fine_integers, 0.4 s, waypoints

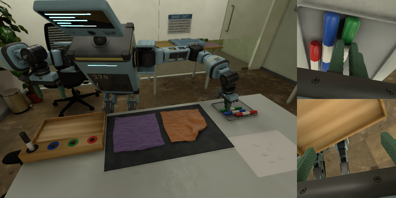R 381 -205 960, 0 -1 -100, -1 -100 1, 110. L 193 755 788, -6 23 -97, -96 -28 -1, 10. Base. Camera 976 331 1351, -83 -7 -55, -8 100 -2
38063,-20528,95991,31305,-137,47,11000,19317,75497,78796,-23798,17882,2879,992,0,0,0

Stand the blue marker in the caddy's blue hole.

38023,-20516,96022,31415,0,16,11000,19118,75482,78796,-23942,17777,2965,941,12,59,2
